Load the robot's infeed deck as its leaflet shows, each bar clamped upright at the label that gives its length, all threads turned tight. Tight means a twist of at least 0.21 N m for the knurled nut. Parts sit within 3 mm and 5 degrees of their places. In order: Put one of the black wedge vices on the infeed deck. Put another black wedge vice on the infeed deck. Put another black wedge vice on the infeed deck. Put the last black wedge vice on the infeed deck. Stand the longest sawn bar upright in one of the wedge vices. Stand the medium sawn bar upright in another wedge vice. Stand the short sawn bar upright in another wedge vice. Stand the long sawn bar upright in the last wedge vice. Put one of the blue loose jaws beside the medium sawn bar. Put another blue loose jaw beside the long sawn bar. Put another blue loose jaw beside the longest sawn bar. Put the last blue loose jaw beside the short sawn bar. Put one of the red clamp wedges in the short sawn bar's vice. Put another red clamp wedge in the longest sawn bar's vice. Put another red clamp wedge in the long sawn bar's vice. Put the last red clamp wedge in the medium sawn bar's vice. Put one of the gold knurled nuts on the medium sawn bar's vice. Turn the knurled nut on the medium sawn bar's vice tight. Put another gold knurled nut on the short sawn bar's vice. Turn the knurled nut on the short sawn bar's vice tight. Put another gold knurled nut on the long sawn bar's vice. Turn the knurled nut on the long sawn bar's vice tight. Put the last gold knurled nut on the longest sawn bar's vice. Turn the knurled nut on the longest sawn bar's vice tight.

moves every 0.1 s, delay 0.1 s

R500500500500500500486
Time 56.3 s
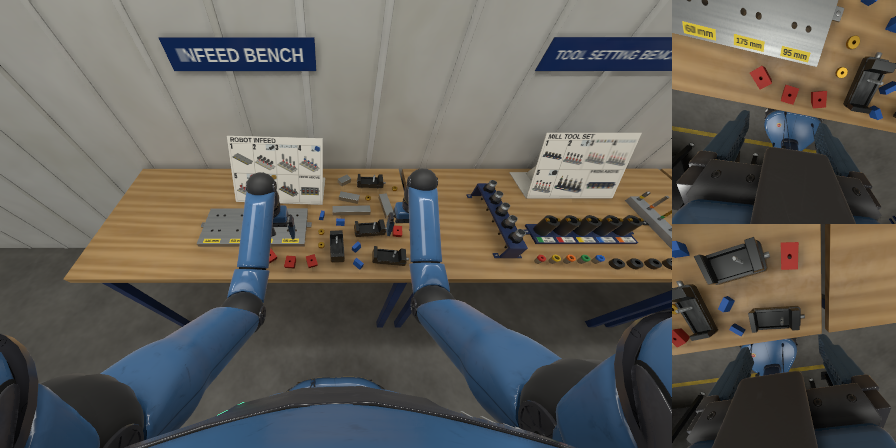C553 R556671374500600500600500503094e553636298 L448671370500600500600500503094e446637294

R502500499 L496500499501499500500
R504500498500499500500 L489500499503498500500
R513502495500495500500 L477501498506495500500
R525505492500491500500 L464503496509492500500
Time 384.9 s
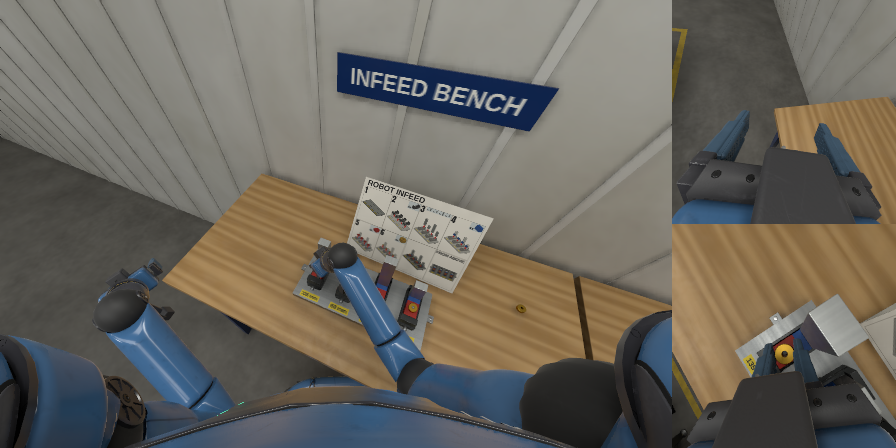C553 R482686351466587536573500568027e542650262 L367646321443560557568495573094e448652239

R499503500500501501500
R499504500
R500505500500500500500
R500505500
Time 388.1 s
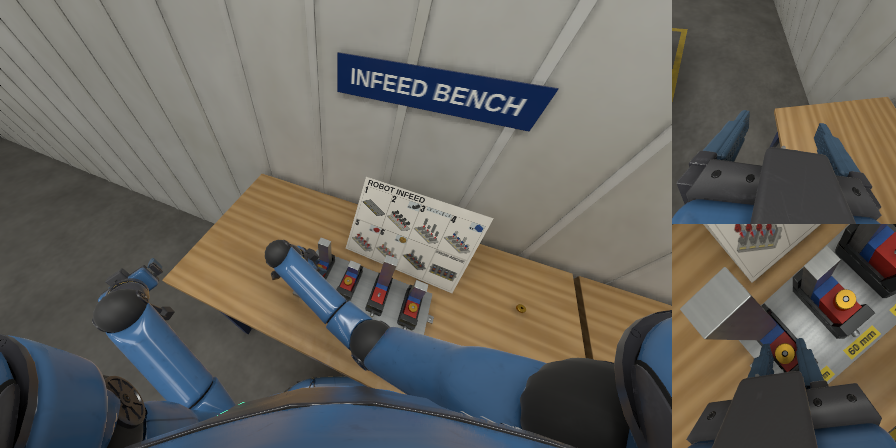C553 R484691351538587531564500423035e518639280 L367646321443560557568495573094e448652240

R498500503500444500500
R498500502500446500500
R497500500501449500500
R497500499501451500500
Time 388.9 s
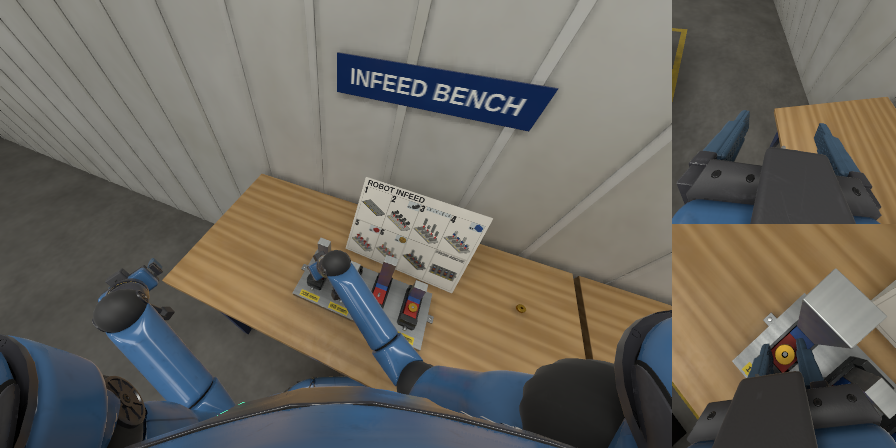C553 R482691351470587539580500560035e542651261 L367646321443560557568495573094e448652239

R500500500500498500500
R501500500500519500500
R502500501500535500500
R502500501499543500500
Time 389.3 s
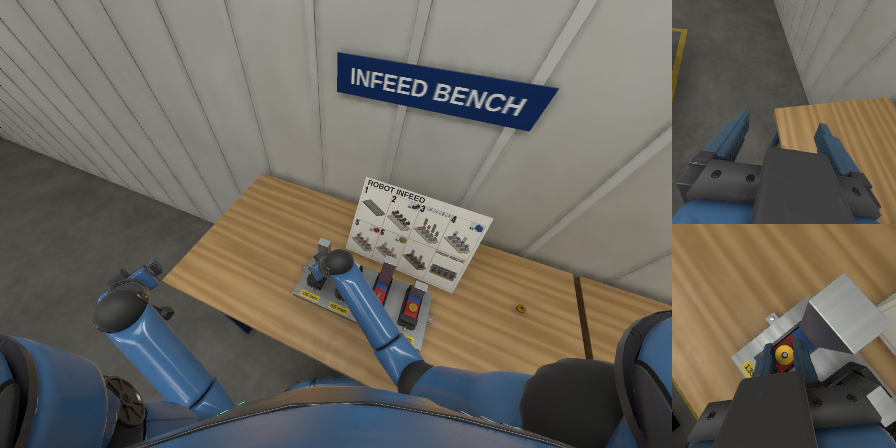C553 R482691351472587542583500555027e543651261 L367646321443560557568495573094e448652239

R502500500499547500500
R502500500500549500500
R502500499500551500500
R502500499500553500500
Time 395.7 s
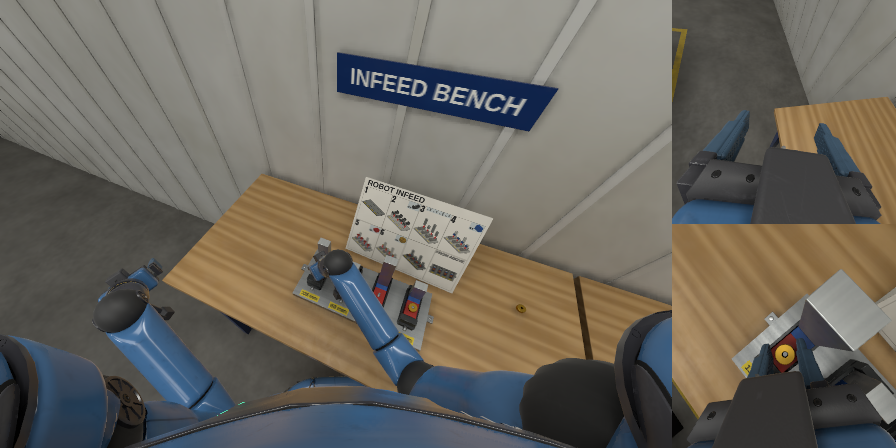C553 R482691351468587538577501563035e542651261 L367646321443560557568495573094e448652239

R500500500500505500500
R501500501499525500500
R501500501499538499500
R502500501500544499500
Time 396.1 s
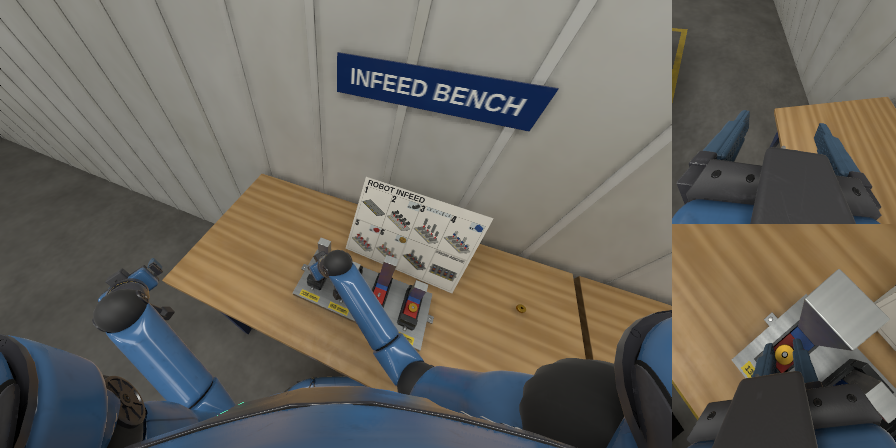C553 R482691351474587543586501551027e542651261 L367646321443560557568495573094e448652239

R502501500500547500500
R502501500500549501500
R502501499500551500500
R502501499499554500500
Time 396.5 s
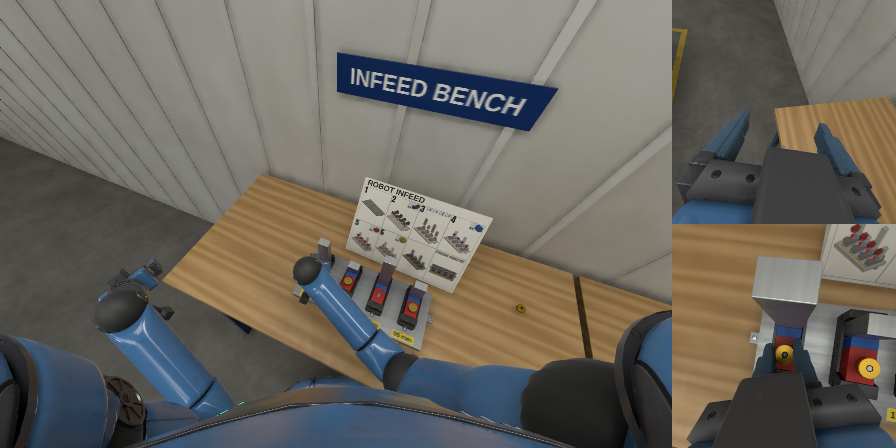C553 R483691352510587549598500480027e535649265 L367646321443560557568495573094e448652239

R502501498500555501500
R501501498500555501500
R500501498500554501500
R500501497500554501510
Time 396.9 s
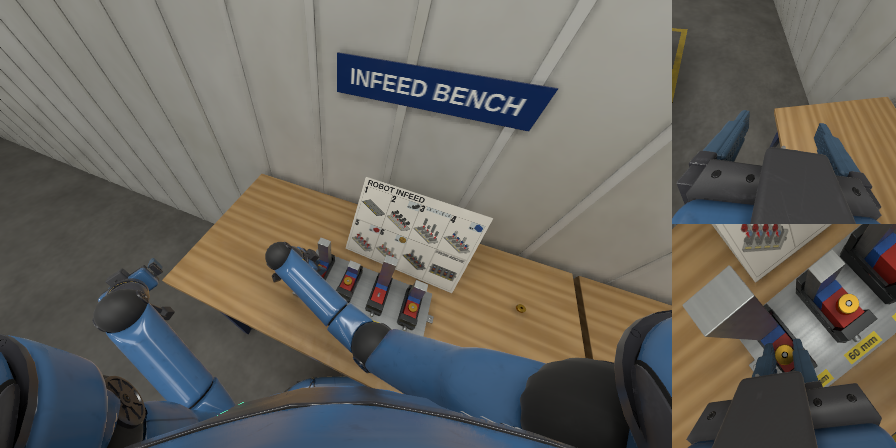C553 R484691351543587525551500414027e518640279 L367646321443560557568495573094e448652239

R499500498500546501508
R499500499500533500500
R499500500500510500500
R500500500500486501500
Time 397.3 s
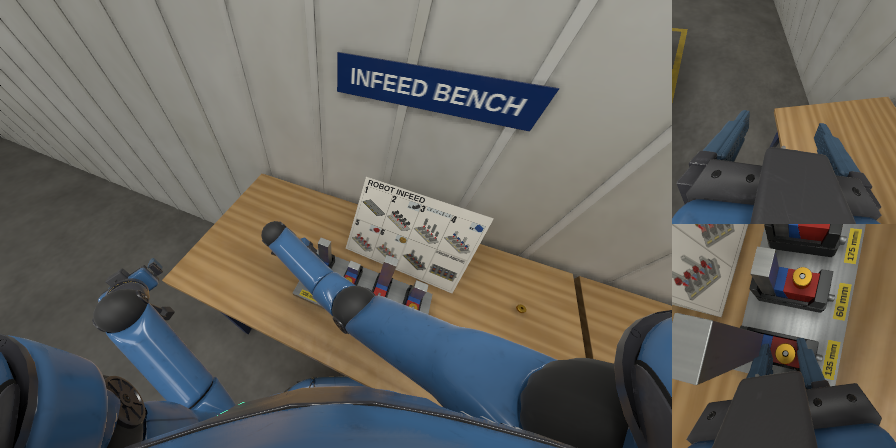C553 R484691350551586497495500400035e508626293 L367646321443560557568495573094e448652239

R500500500500465501500
R500499501500452501500
R500499502500446500500
R499500503500444500500
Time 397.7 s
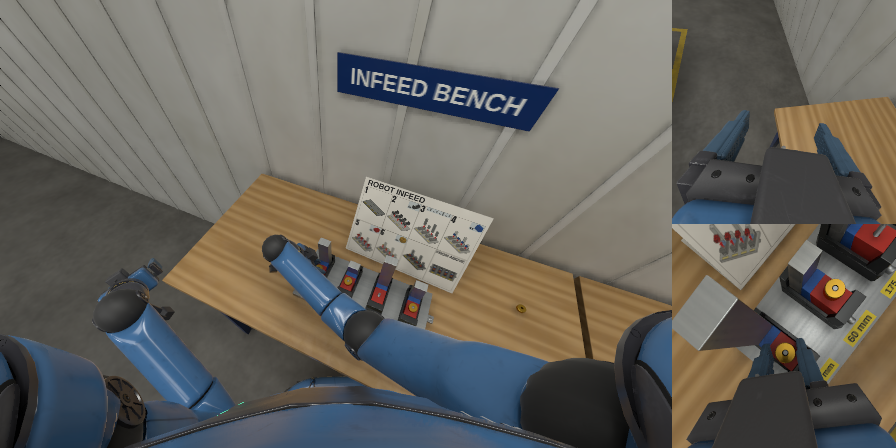C553 R484691351543587524549500413035e514636284 L367646321443560557568495573094e448652239

R498501502500444500500
R498501502501445500500
R498500501501447500500
R498500500501449500500
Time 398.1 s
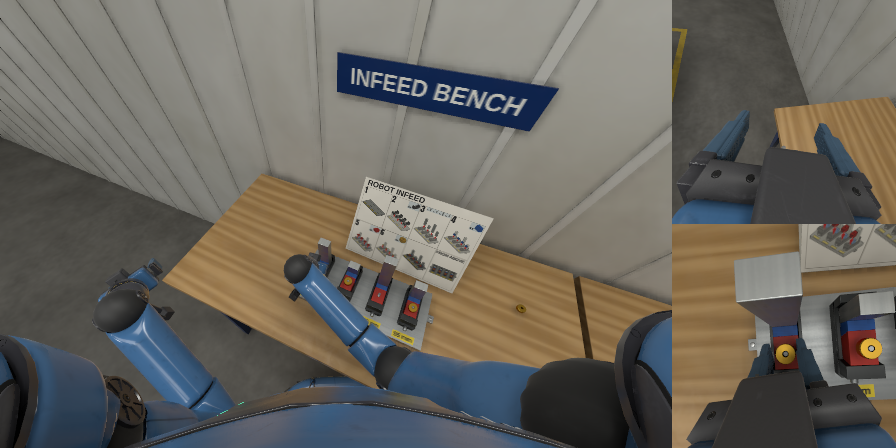C553 R483691351511587548598500478035e531647268 L367646321443560557568495573094e448652239

R497500500500450500500
R498500500500453500500
R498500500501456500465
R498500499501463500500
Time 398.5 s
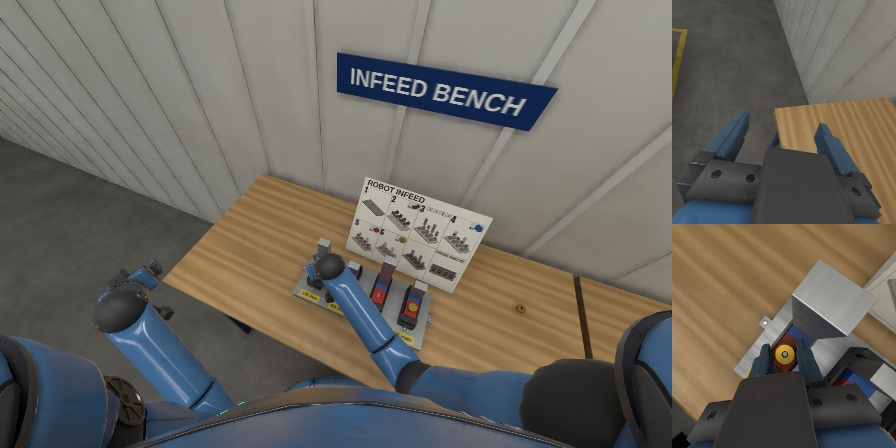C553 R482691351475587543587500549035e541651261 L367646321443560557568495573094e448652239

R499499499500476500500
R500500500500500500500
R501500500500522500500
R502501501500536499500
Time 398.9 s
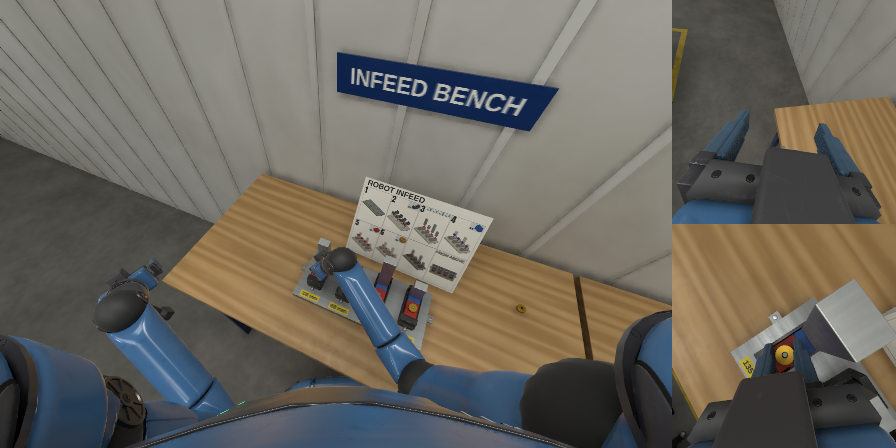C553 R482691351468587538577500564027e543651262 L367646321443560557568495573094e448652239

R502501500499543500500
R502501500499547500500
R502501499499550500500
R502501499500552500500
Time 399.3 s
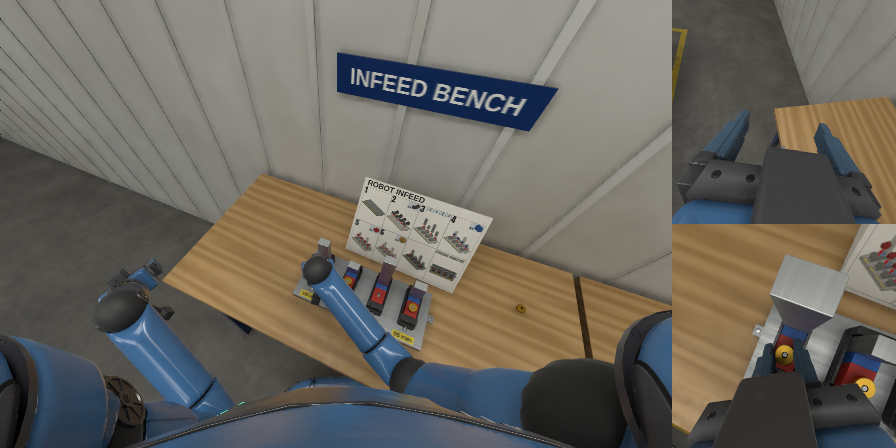C553 R483691352498587549600500504027e538650263 L367646321443560557568495573094e448652239

R502501499500554500500
R502501498500555501500
R501501498500555501500
R501501497500556500500
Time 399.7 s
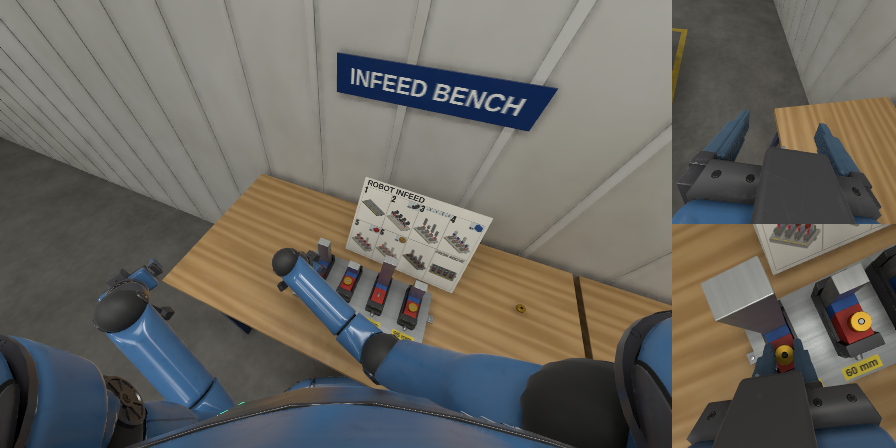C553 R484691351535587535572499430027e523644274 L367646321443560557568495573094e448652239

R500500498501556500510
R500500498501548500508
R499500498500536500500
R499500499500515500500
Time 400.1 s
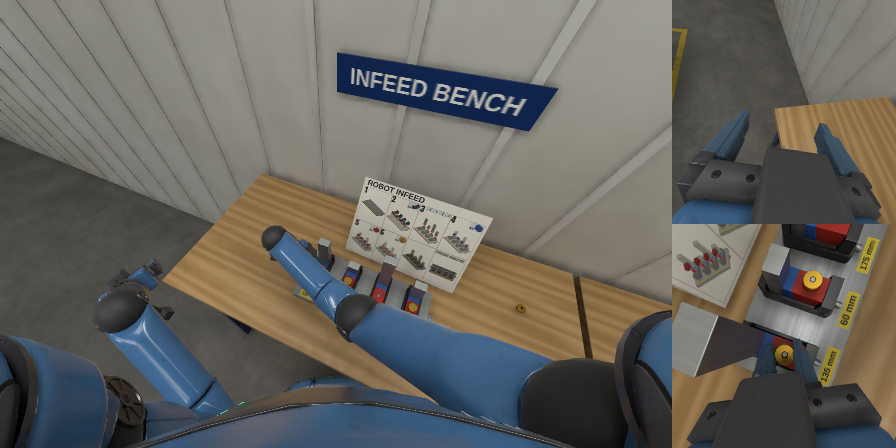C553 R484692350550587501504499400029e510630290 L367646321443560557568495573094e448652239

R500499501501491500500
R500499501501470501500
R500499501501455501500
R500499502501447500500
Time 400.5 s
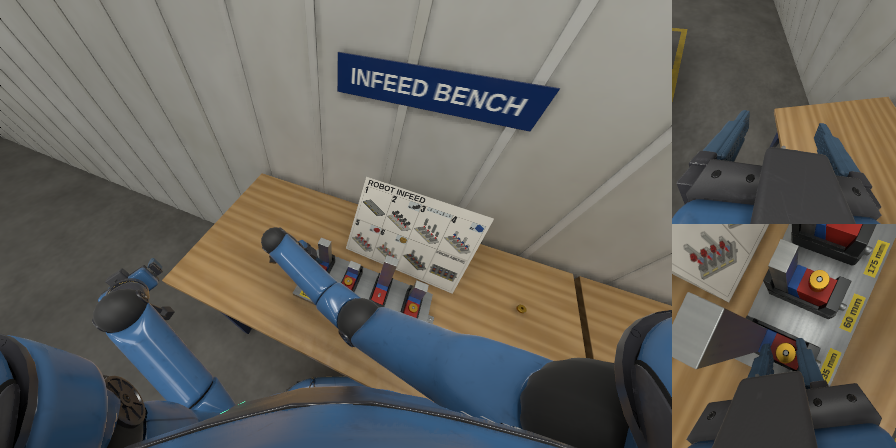C553 R484692350547587512526499404035e511631288 L367646321443560557568495573094e448652239

R499500502501445500500
R498500502500444500500
R498500502501444499500
R498500502501446500500
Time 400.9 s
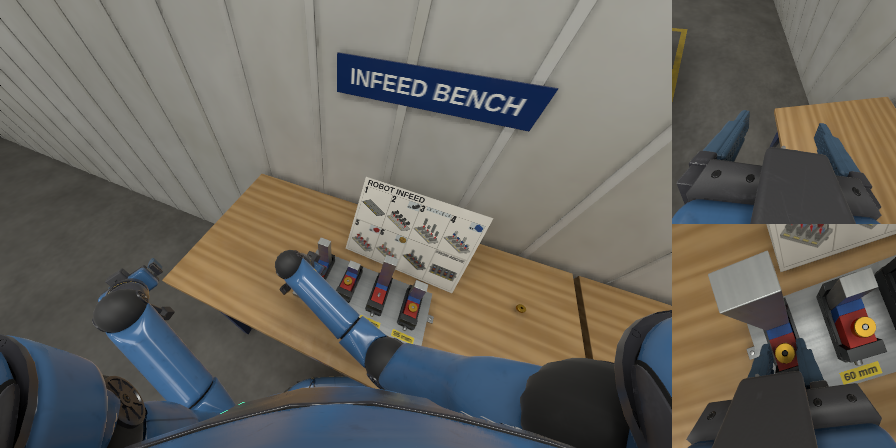C553 R483691351522587544589500455035e526645272 L367646321443560557568495573094e448652239

R498500501500449500500
R497500500501451500500
R497500499501452500500
R498500499500455500465
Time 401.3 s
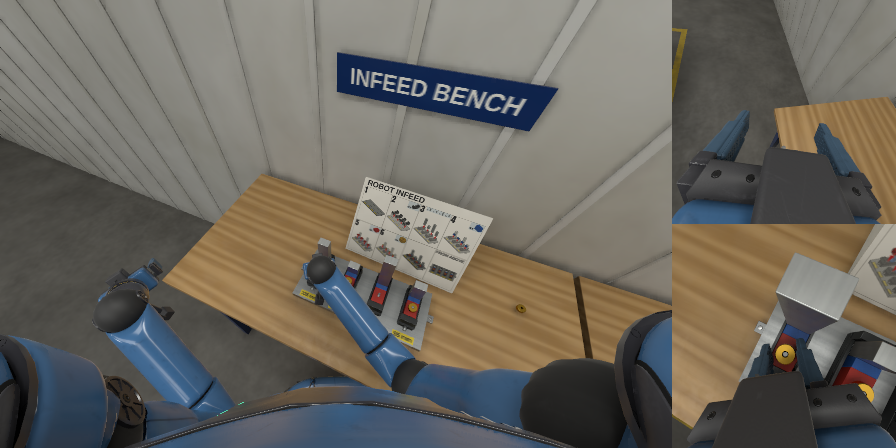C553 R482692351485587547595500530035e539650262 L367646321443560557568495573094e448652239

R499500500500462500500
R499500500501470500500
R499500499501483500500
hold
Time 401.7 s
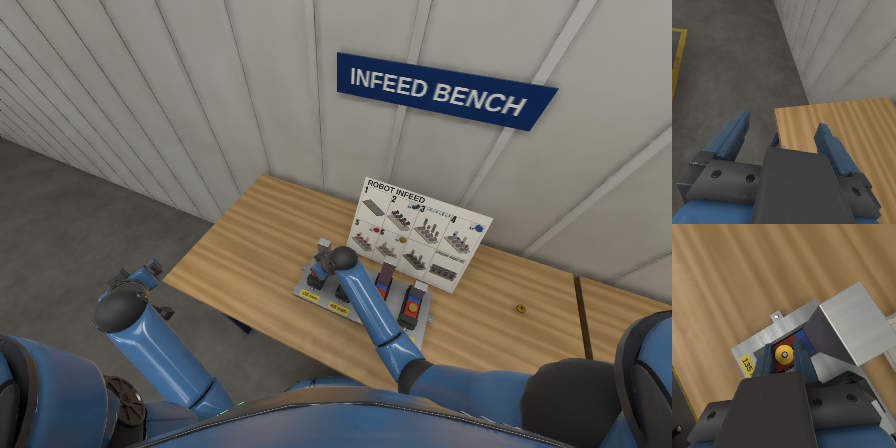C553 R481691351463587534568500573027e543651262 L367646321443560557568495573094e448652239

R500500500
R500500500500500500500
hold
hold
R500500500500512500500
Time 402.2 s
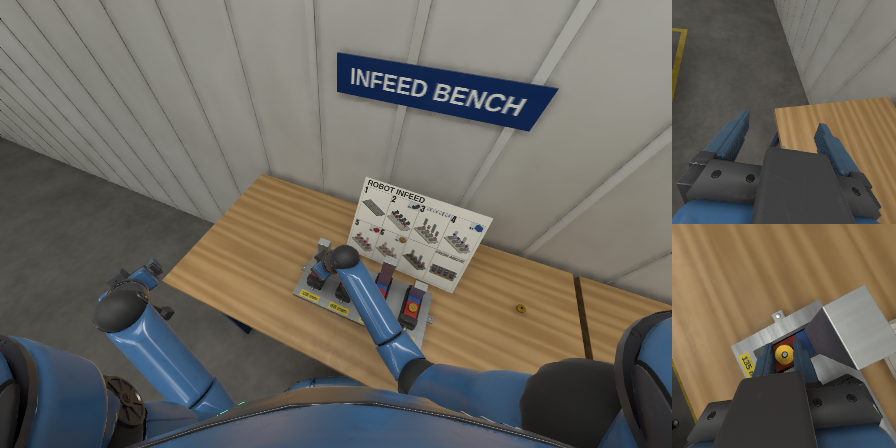C553 R481691351462586533566500575027e543650262 L367646321443560557568495573094e448652239

R501500501500525500500
R501500501499535500500
R502500501499542500500
R502501500500546500500
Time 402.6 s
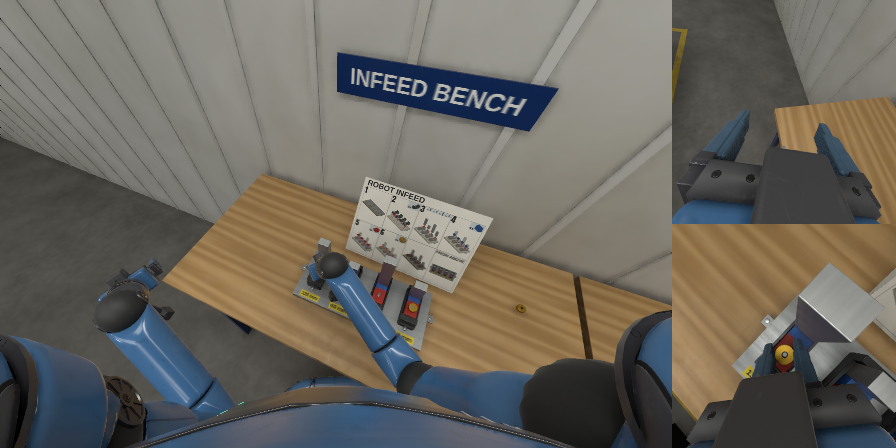C553 R482691351480587545591500541027e542651261 L367646321443560557568495573094e448652239

R502501500500548500500
R502501500499550501500
R502501499499552501500
R502501499500554501500
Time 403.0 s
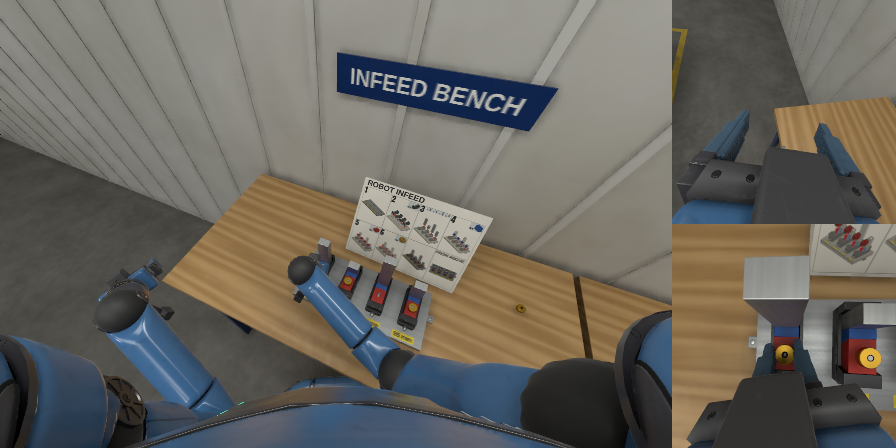C553 R483691352516587547595499468027e532648267 L367646321443560557568495573094e448652239

R501501498500555501500
R501501498500555501500
R500500498500555501500
R500500498500549501510
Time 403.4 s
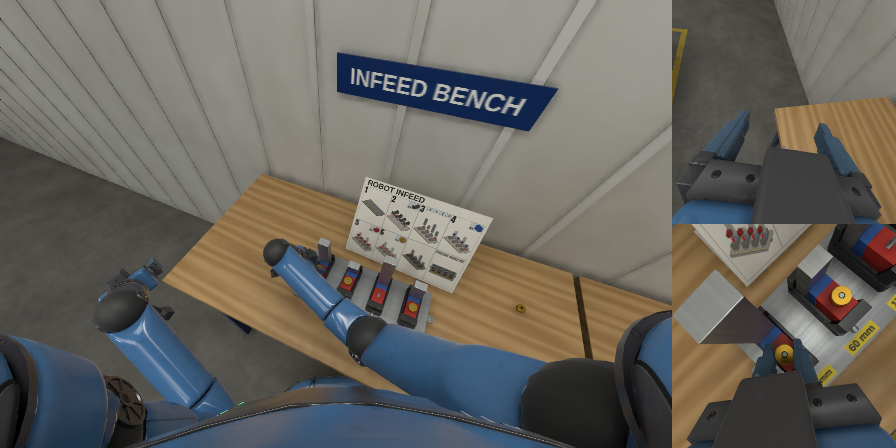C553 R484692351546586520540500408027e516638281 L367646321443560557568495573094e448652239

R499500498500539501508
R499500499500520501500
R500499501500495501500
R500500501500473501500
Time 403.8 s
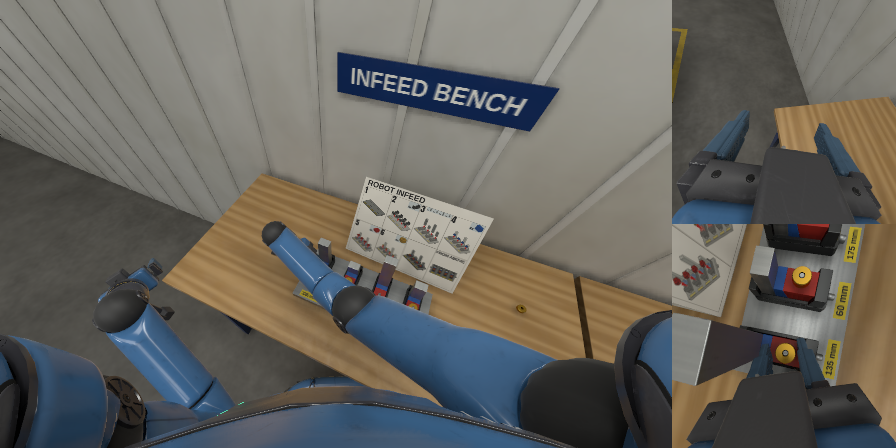C553 R484692350550587498497500400037e508626293 L367646321443560557568495573094e448652239

R500500501500457500500
R500500501500448500500
R499500502500445500500
R499500503500445500500
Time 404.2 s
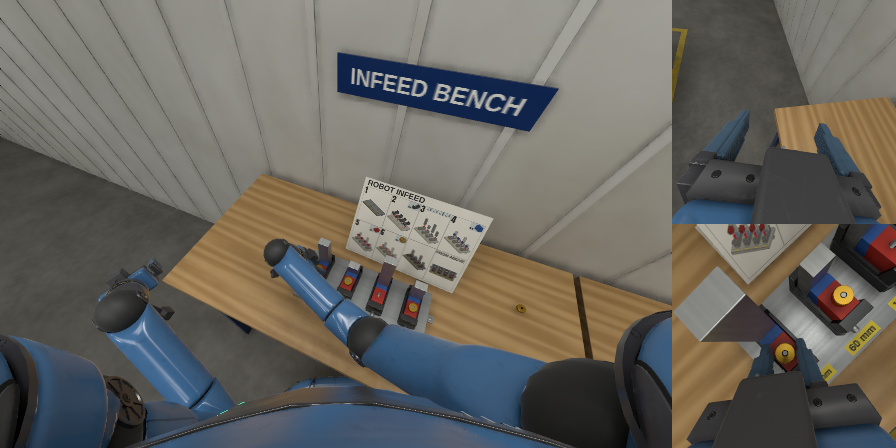C553 R484692351540587529560500420035e517638281 L367646321443560557568495573094e448652239

R498500502500445500500
R498500501501446500500
R498500501501447501500
R497500500500450500500
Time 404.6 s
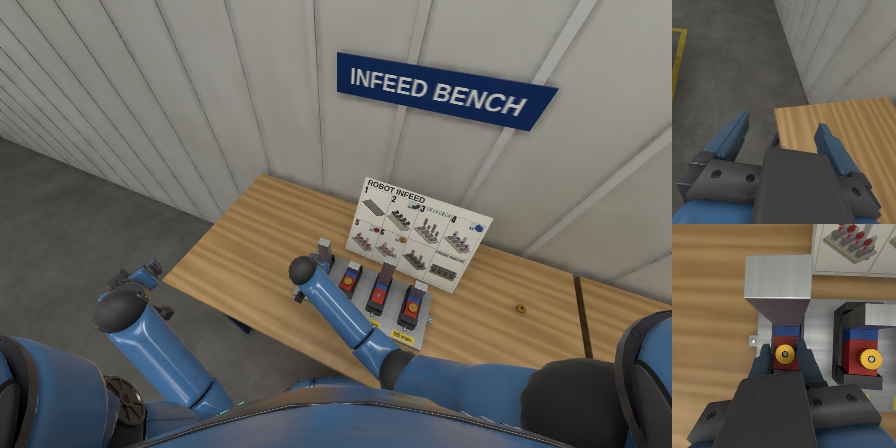C553 R483692351505587549599500490035e533648266 L367646321443560557568495573094e448652239

R497500500500452500500
R498500499500454500465
R498500500501461500500
R499500499501469500500
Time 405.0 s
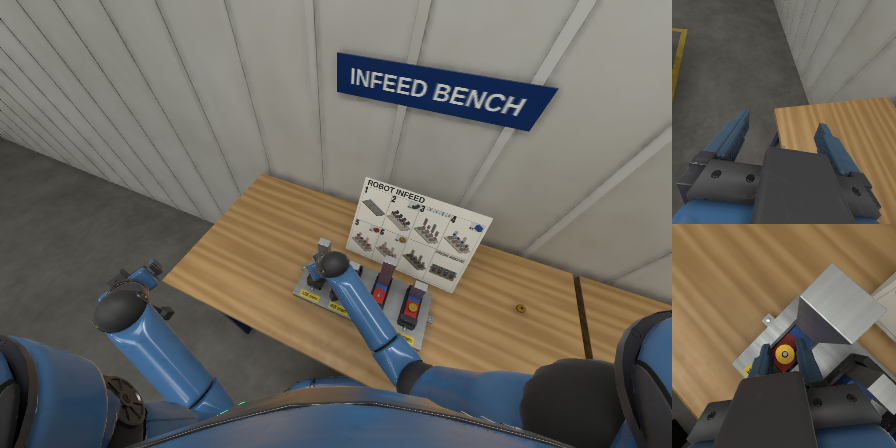C553 R482691351472587540582501557035e542651261 L367646321443560557568495573094e448652239

R500500500500490500500
R501500500500514500500
R501501501500531499500
R502501501500541500500
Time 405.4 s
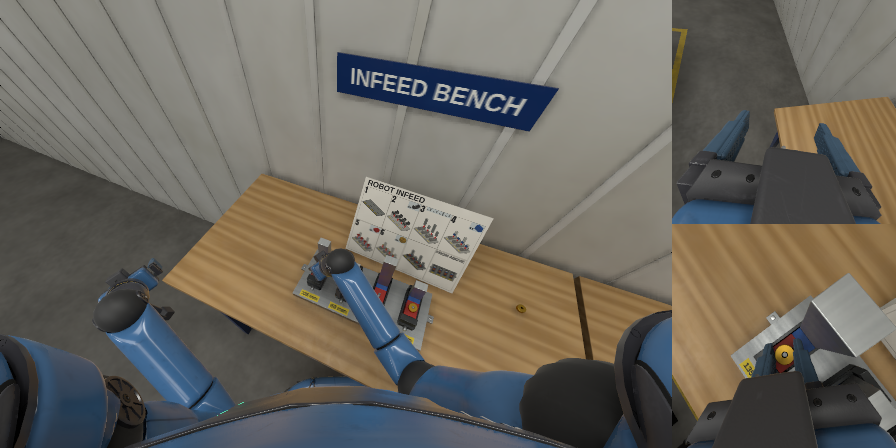C553 R482691351471587540581500558027e543651261 L367646321443560557568495573094e448652239

R502501500500546500500
R502501500499549500500
R502501499499550500500
R502501499500553500500
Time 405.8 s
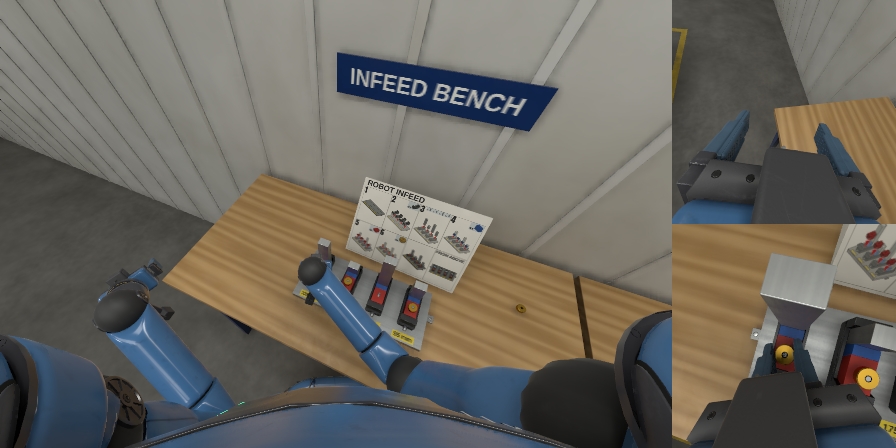C553 R483691352504587549600500492027e536649264 L367646321443560557568495573094e448652239

R502501498500555501500
R501501498500555501500
R501501498500555500500
R500501497500555500500
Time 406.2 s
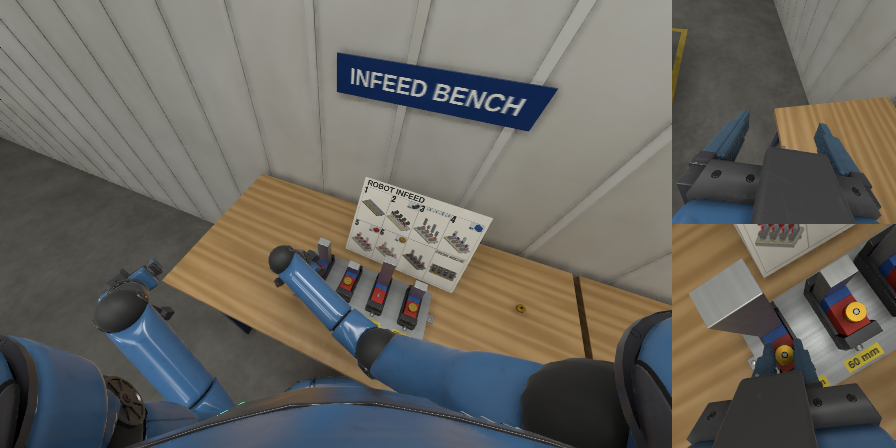C553 R484692351539587531562500421027e521642276 L367646321443560557568495573094e448652239

R500500497500552501510
R499500498500541501508
R499499499500525500500
R500499500500500500500
